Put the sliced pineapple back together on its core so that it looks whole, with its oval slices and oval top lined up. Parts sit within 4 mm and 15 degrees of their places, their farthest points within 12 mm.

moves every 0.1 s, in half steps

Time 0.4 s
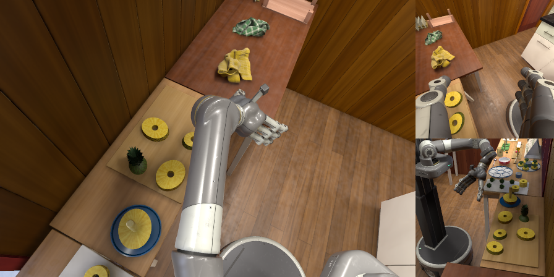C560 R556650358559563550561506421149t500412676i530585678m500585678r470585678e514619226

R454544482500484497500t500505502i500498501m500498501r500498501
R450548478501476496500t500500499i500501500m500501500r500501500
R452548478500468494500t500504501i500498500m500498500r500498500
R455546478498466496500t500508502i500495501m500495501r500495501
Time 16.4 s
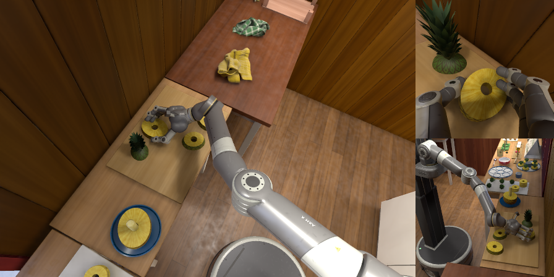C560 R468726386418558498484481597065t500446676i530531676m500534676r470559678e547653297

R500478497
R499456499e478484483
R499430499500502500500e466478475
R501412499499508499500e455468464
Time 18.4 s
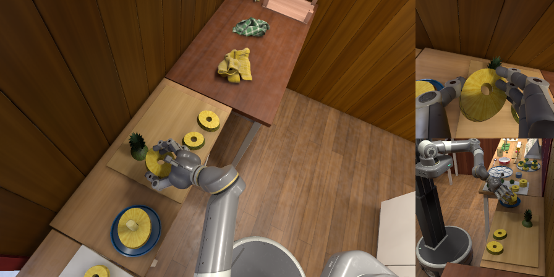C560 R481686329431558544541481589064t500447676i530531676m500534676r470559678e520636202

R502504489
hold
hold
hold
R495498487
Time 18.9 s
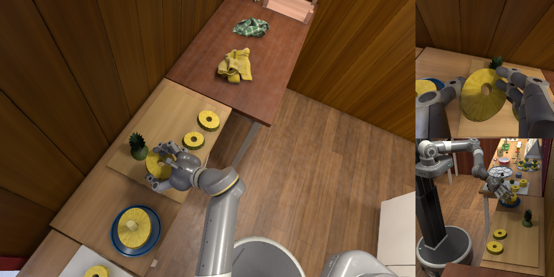C560 R481687329431558544541481589064t500447676i530531676m500534676r470559678e520635201

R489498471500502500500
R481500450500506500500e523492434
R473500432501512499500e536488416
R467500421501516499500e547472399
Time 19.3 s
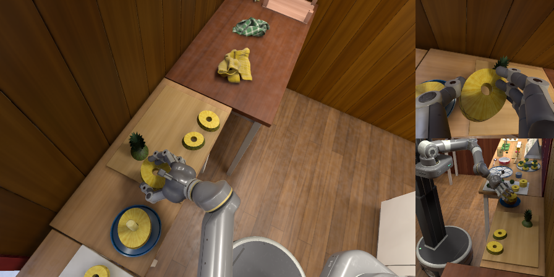C560 R477687319434558547544480587064t500447676i530531676m500534676r470559678e525634189

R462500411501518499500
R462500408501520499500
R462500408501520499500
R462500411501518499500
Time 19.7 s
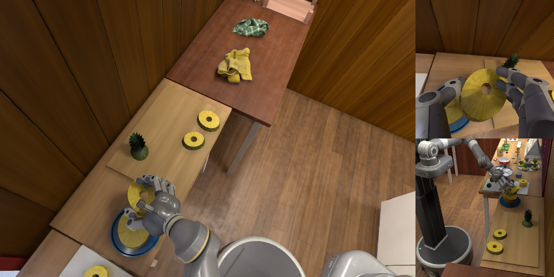C560 R469687299441558556556479580064t500447676i530531676m500534676r470559678e537623169

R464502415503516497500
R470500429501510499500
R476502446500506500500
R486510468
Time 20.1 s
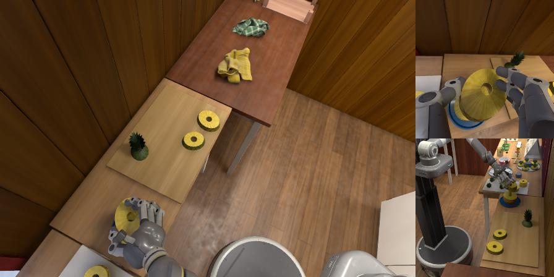C560 R462688284447558562563478574064t500447676i530531676m500534676r470559678e544610162

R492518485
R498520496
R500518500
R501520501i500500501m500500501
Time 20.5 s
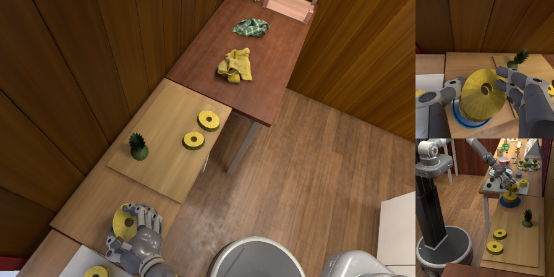C560 R461692282447558562563478574064t500447676i530531676m500534676r470559678e545613161

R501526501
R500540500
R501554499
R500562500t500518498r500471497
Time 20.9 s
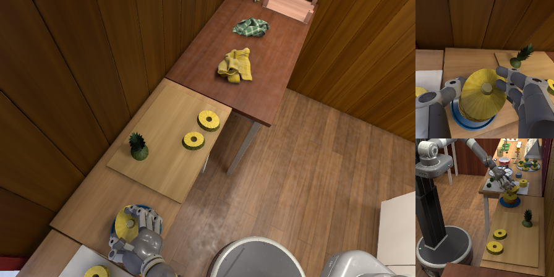C560 R461701282447558562563478574064t500447676i530531677m500534677r470559678e544622161

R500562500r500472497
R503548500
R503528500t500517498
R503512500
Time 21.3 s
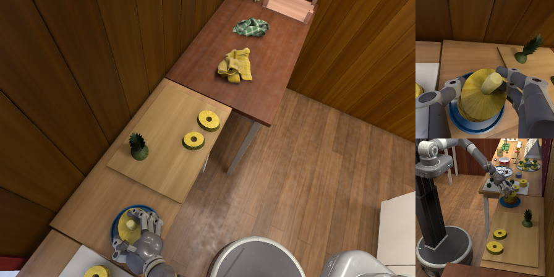C560 R461711282447558562563478574064t500447676i530531677m500534677r470559678e545633161

hold
hold
hold
R500500500t500509500r500485500
Rt500501500r500499500
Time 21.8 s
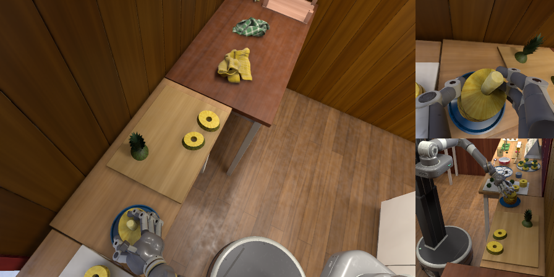C560 R461712281447558562563478574064t500446676i530531677m500534677r470560678e545633161

R499498501t500498500i500502500m500502500r500501500
Rt500498500i500503500m500503500r500502500
Rt500497500i500505500m500505500r500502500
R501496499t500493500i500513501m500513501r500507500
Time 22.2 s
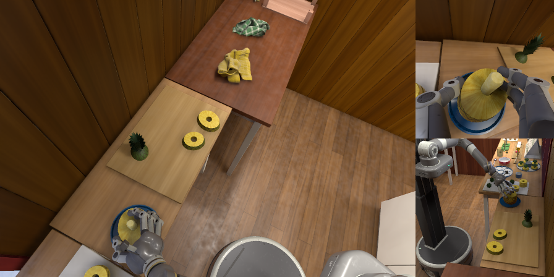C560 R461712282447558562563478574071t500443676i530535677m500538677r470564678e545633161

R501484499t500484500i500529501m500527501r500513500
R501464499t500482500i500533501m500528501r500519500
R503438500t500487500m500522500r500512500
R503418503t500495500r500503500
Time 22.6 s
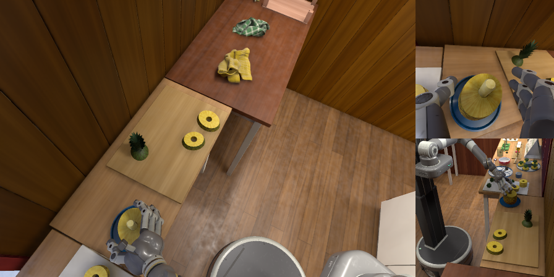C560 R461701281447558562563478574117t500426676i530568678m500567678r470581678e545626160

R509416514500498500500m500505500r500495500e499430501
R517428529500496500500t500501500r500493500e495458509
R528452553500492500500i500501500r500493500e486502512
R538476571500490500500r500495500
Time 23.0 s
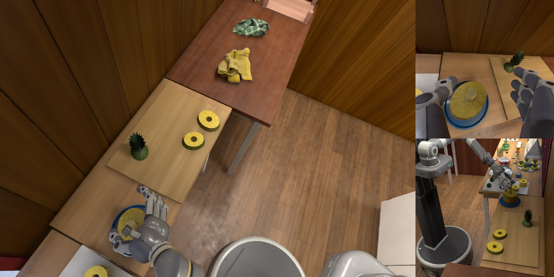C560 R466688290445558559560478577119t500428676i530570678m500570678r470573678e543617162

R546500583500486500500
R551512590500484500500
R552514594500484503500
R554516595500482503500
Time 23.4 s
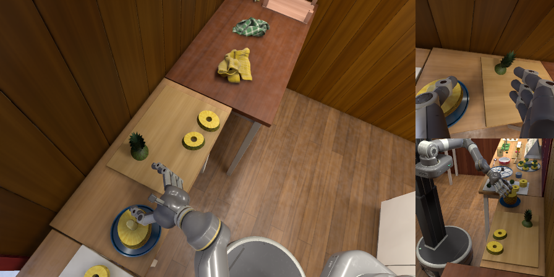C560 R477690309438558552550478584119t500428676i530570678m500570678r470571678e534634173

R554516595500482500500
R554518593500482500500
R554518593500482500500e448518628
R554516595499484501500e454510636
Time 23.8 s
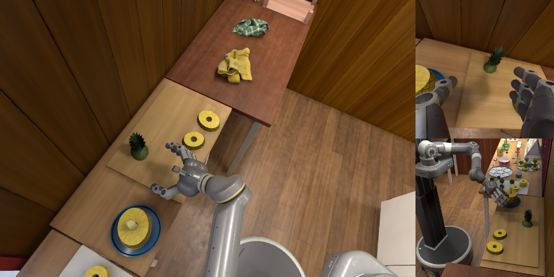C560 R488694330431558544539478590119t500428676i530570678m500570678r470571678e523644198

R554516595497484500500e469524640
R555518594499482499500e477508647
R554516593500482500500e489506648
R552514594499482501500e508528643
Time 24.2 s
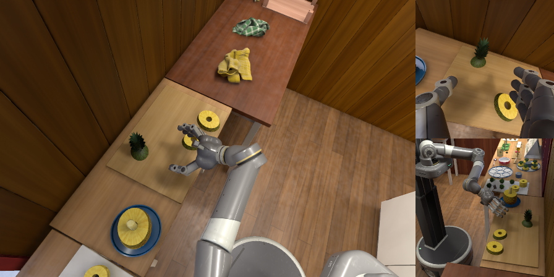C560 R500697350427559534526479594119t500428676i530570678m500570678r470571678e517647230

R554516593500484500500e524540636
R554516593500484500500e534536632
R552516591500484500500e544530630
R554516593500484500500e552524627
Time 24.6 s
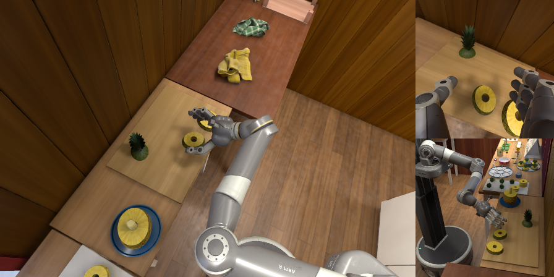C560 R512701371423559523513479597119t500428676i530570678m500570678r470571678e525655260

R554516593500484500500e562518622
R554516593501484501500e569510617
R552520591501486501500e574500611
R549526588500490500500e578496601
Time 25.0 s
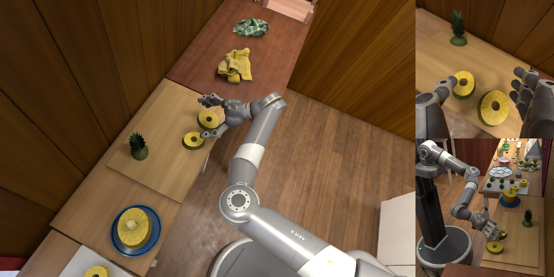C560 R523706391421559513501480598119t500428676i530570678m500570678r470571678e540657287

R542538576500494500500e573496580
R534548561e562500560
R519544536
R505532515503502500500
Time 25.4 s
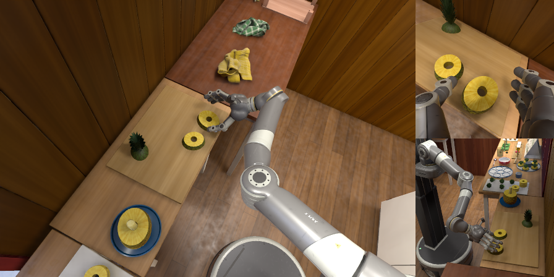C560 R530715402420559511499480598119t500428676i530570678m500570678r470571678e555657302

R497516503
R499504501
hold
hold
